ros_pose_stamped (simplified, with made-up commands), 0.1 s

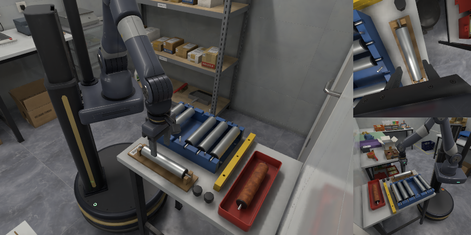R 116 -468 883, 0 -1 -100, -86 -51 0, 56. Base. Camera -48 -989 1430, 31 73 -61, 93 -38 1
pose: {position: {x: 0.1156, y: -0.4675, z: 0.8831}, orientation: {x: 0.870, y: -0.493, z: 0.003, w: 0.004}}
gripper: {position: 0.0563}
base: {forward: 0.0000, left: 0.0000, turn_left: 0.000}

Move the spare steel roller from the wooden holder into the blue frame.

pose: {position: {x: 0.1174, y: -0.4679, z: 0.8787}, orientation: {x: 0.870, y: -0.493, z: 0.003, w: 0.004}}
base: {forward: 0.0000, left: 0.0001, turn_left: 0.000}
